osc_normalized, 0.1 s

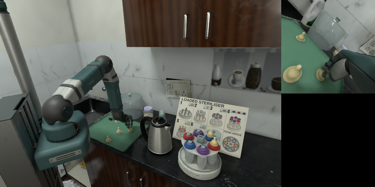R 447 371 43, 11 11 -99, 73 66 16, 4, tips 15 37 125, 24 54 126, 6 58 125. Base. Camera 164 -662 752, 33 86 -38, 92 -38 -7

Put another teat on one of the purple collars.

[0.000, 0.000, 0.000, 0.000, 0.000, 0.000, 1.00, 0.000, 0.000, 0.000, 0.000, 0.000, 0.000, 0.000, 0.000, 0.000, 0.000, 0.000, 0.000]
